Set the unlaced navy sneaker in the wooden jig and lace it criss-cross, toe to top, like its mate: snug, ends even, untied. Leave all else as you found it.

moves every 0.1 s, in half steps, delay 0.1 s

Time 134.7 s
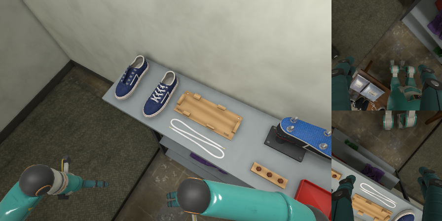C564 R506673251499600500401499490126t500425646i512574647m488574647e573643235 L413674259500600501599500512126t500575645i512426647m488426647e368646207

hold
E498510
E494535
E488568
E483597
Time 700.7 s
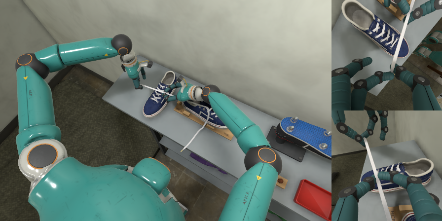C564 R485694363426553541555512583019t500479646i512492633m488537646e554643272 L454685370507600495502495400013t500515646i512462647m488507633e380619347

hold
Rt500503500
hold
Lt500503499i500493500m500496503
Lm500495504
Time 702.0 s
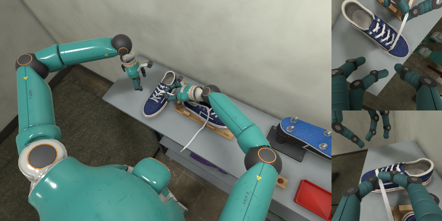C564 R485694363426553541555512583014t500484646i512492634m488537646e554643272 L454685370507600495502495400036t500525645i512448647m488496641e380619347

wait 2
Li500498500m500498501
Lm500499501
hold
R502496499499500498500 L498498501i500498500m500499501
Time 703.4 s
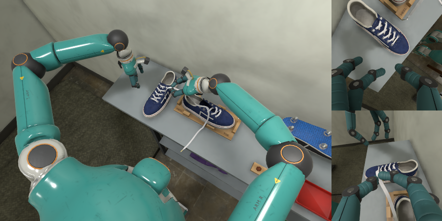C564 R497674358436565540555504583014t500484646i512492634m488537646e563619269 L451681372508600495502495400042t500526645i512442647m488490645e378617346

R572444490497498481500 L498492501m500499501
R581456496497498481500 L498494501i500499500
R590470504497496481500
R595482508497496481500 L500496500
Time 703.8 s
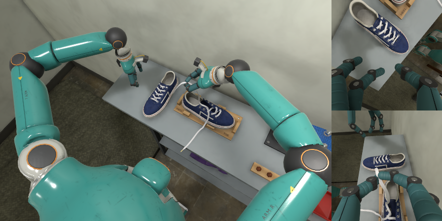C564 R515664357445575537554497584014t500484646i512492634m488537646e566610264 L450679372508600495502495400043t500526645i512442647m488489646e378616345

R596488510496496483500 Li500499500
R593490507496498483500e498490501 L503496501500498500500
R580494503498498485500e497490502 L506498501500494500500
R566492503500498488500e498494501 L510500501499488498500i500499500
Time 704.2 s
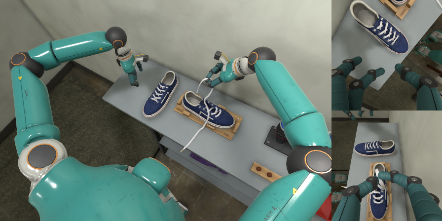C564 R535662358454582535551493586014t500484646i512492634m488537646e566608264 L451679372508600495504495400044t500526645i512441647m488489646e378616346

R552492500500498493500e497496499 L514500500497482499500
R538494497498500494500e501498497 L521502499497476499500
R527490494e504496495 L526502500497472499500i500499500
R521492492e507496493 L529506501496468500500
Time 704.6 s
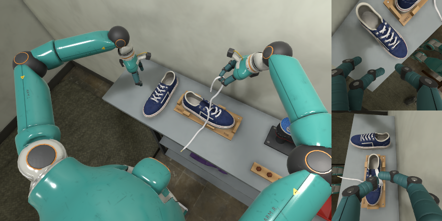C564 R544660357457584534551491586014t500484646i512492634m488537646e566608264 L455679372509599495520493402044t500526645i512440647m488489646e381617347

R516490492 L532504501496464498500
R515490490 L532504501496462498500i500499500
R515490490 L533504500497464499500e524498508
R515490490 L533504500497464499500
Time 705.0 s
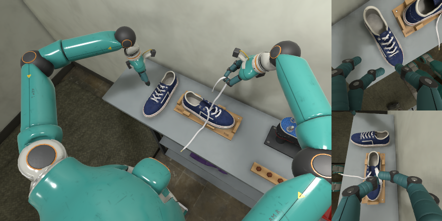C564 R547658355457584534551491586014t500484646i512492634m488537646e568607262 L462680372512599495546490412044t500526645i512439647m488489646e386617349

R513492491 L533504500494462499500i500499500
R509496492500498496500 L532504501494462499500
R506502491499498491500 L532504501494464499500i500499500
R502510492497498488500 L532504501494464499500i500499500
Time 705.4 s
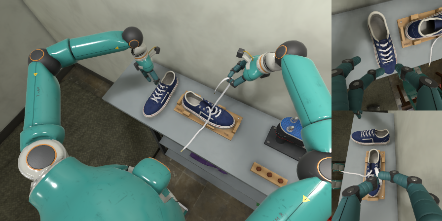C564 R549658354460585533550490586014t500484646i512492634m488537646e569606260 L469681373514599494568486428045t500526645i512439647m488489646e392618350

R497518495495496484500 L533504500494464499500
R492528495495496482500 L533506500496464500500i500499500
R491532496496496479500 L532506501494464499500i500499500
R491532496496496483500 L532504501494464499500
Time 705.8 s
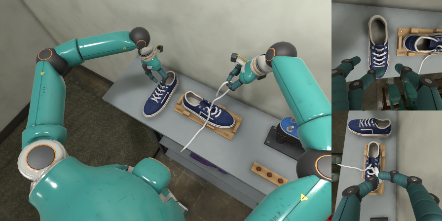C564 R549663352470591530546486588014t500484646i512492634m488537646e568604261 L476682373516599494585483450045t500526645i512438647m488489646e397620351

R492530498497496488500e488496510 L533502500494464499500i500499500
R494528499497498492500 L533504500494464499500i500499500
R496518500500500496500 L532504501494464499500i500499500
R499516498499500498500 L531508500493464500500i500499500
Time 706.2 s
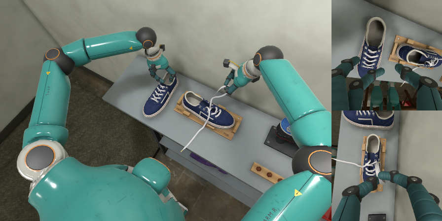C564 R547669352476593528543485589014t500484646i512492634m488537646e566604263 L484683373518598494595481476046t500526645i512437647m488489646e403621352

R500506500 L533504500494462499500i500499500
R500502500 L533504500494462499500i500499500
L532504501492464498500i500499500
L532504501492464498500i500499500
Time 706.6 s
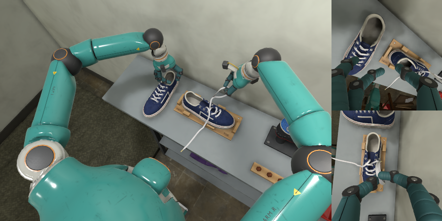C564 R547669352476593527543485589014t500484646i512492634m488537646e566604263 L491684373521598494598479504046t500526645i512435647m488489646e408622352

L533504503493464500500i500499500
L534504502493464500500i500499500
L533504500492464498500i500499500
L532504501492464498500i500499500
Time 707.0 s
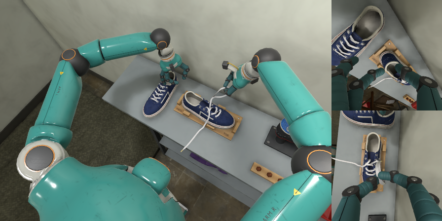C564 R547670352476593527543485589014t500484646i512492634m488537646e566604263 L498685373523597494593480532047t500526645i512434647m488489646e414623352

L532504501492464498500i500499500
L532504501493466500500i500499500
L533506500493466500500i500499500
L533506500490464499500i500499500
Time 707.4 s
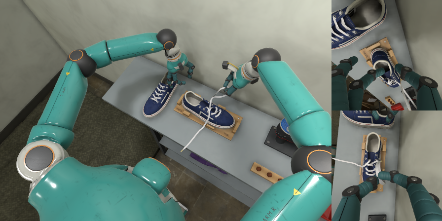C564 R547669352476593527543485589014t500484646i512492634m488537646e566604263 L505686374525597495581482556048t500526645i512433647m488489646e420624351

L532504501490464499500i500499500
L532502501492464498500i500499500
L532504501492464498500i500499500
L532506501490464499500i500499500
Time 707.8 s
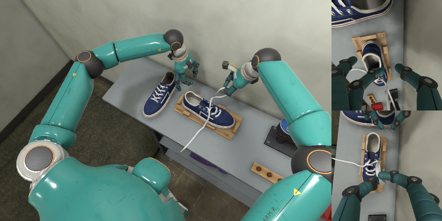C564 R547669352476593527543485589014t500484646i512492634m488537646e566604263 L512687374528596495562486577048t500526645i512431647m488489646e426625350

L533504500490464499500i500498500
L532504501490466499500
L532508501490466499500i500498500
L529514501492468498500i500498500
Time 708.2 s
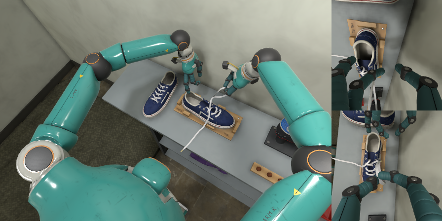C564 R547669352476593527543485589014t500484646i512492634m488537646e566604263 L519688374529595495540493591050t500526645i512429647m488489646e433626349

L524520501492474498500
L519524500494480499500
L514524500496484500500
L510522501497488499500
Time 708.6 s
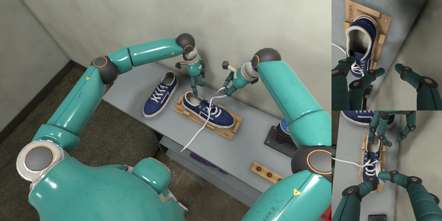C564 R547669352476593527543485589014t500484646i512492634m488537646e566604263 L523692374531595495525497597050t500526645i512427647m488489646e438629347

L504520500
L500516500500498500500
hold
hold
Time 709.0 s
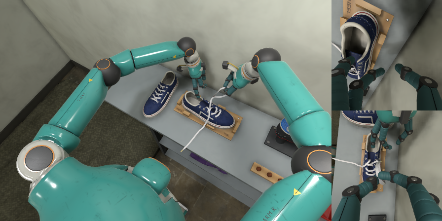C564 R547669352476593527543485589014t500484646i512492634m488537646e566604263 L524696374531595495522498598050t500526645i512427647m488489646e438631346

L500500500
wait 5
Lt500497501
hold
hold
Lt500496501
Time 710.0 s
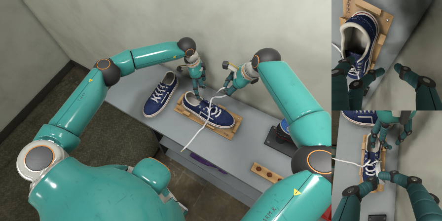C564 R547669352476593527543485589014t500484646i512492634m488537646e566604263 L524696374531595495522498598048t500523646i512427647m488489646e438631346

Lt500495500
Lt500495500
Lt500494499
Lt500494499
Lt500495499
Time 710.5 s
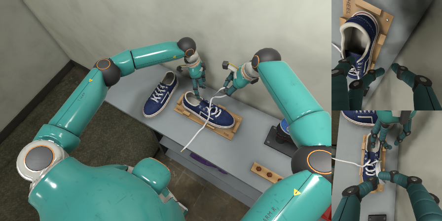C564 R547669352476593527543485589014t500484646i512492634m488537646e566604263 L524696374531595495522498598041t500517646i512427647m488489646e438631346

hold
hold
R503498498504498500500
R507494496509494499500
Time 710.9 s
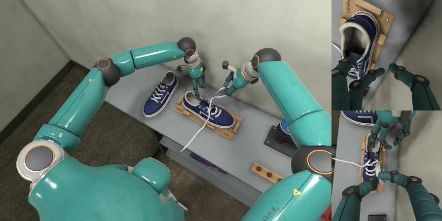C564 R547669352476593528543485589014t500484646i512492634m488537646e567604262 L524696374531595495522498598038t500513645i512427647m488489646e438631346

R512490490513492499500
R518488484518488498500
R524484478522484498500
R527480476527480497500
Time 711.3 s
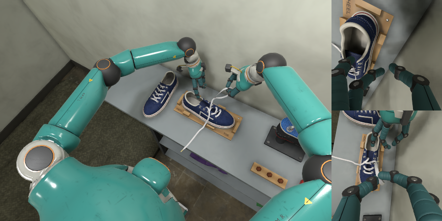C564 R550667350475590536536474590014t500484646i512492634m488537646e573603254 L524696374531595495522498598038t500513645i512427647m488489646e438631346

R527478476531480497500
R525480477531480497500
R520482483529478498500e529512446
R512488492528476499500
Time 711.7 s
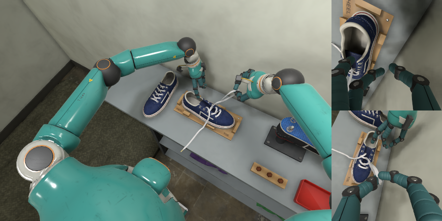C564 R555663345472582550524456586014t500484646i512492634m488537646e580605243 L524696374531595495522498598038t500513645i512427647m488489646e438631346

R500496504524476501500
R491504513522478500500
R484510520517480501500
R481514522513484501500
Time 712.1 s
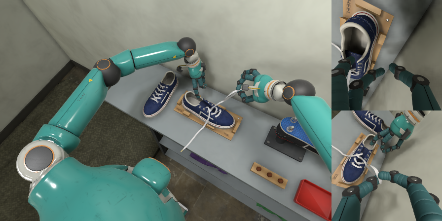C564 R555662346462571559507439579014t500484646i512492634m488537646e583613239 L524696374531595495522498598038t500513645i512427647m488489646e438631346

R481518522507490500500
R483518518504494500500
R486516511
R491514508
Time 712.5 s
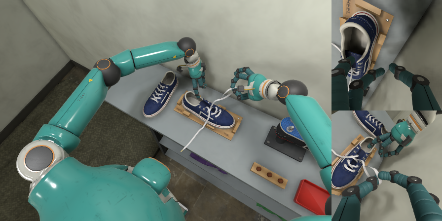C564 R551665350457568559501435576014t500484646i512492634m488537646e582617243 L524696374531595495522498598038t500513645i512427647m488489646e438631346

R494512506
R496508505
hold
hold
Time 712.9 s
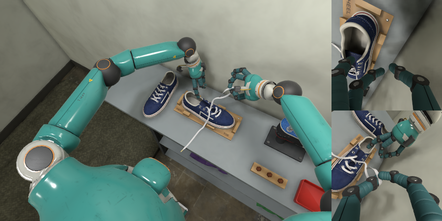C564 R550667352457568560502435576014t500484646i512492634m488537646e582618244 L524696374531595495522498598038t500513645i512427647m488489646e438631346

R499500498
hold
hold
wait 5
R497494502
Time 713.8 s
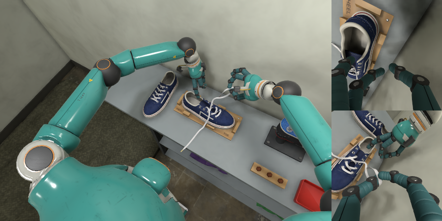C564 R550667352457568560502435576014t500484646i512492634m488537646e582618244 L524696374531595495522498598038t500513645i512427647m488489646e438631346

R492488503
R485478502e498480504
R478470502e496474505
R468462502e493470504
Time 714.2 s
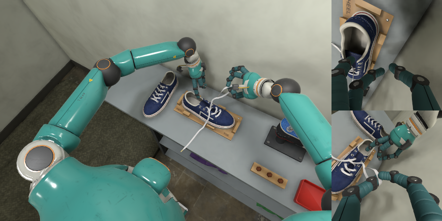C564 R548664352457568560502435576014t500484646i512492634m488537646e582616244 L524696374531595495522498598038t500513645i512427647m488489646e438631347

R461458499e493468504
R462464493e496470500
R468476487e498476497
R479482482
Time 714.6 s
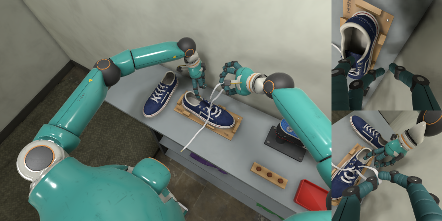C564 R539656351457568560502435576014t500484646i512492634m488537646e580608244 L524696374531595495522498598038t500513645i512427647m488489646e438631347

R493494478
R511510476
R528518480
R535522487
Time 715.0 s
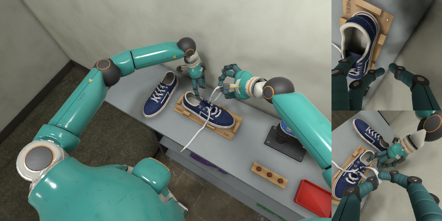C564 R540656347458568560502435576014t500484646i512492634m488537646e582607241 L524696374531595495522498598038t500513645i512427647m488489646e438631346

R536526496
R529526505
R523528509
R516526511
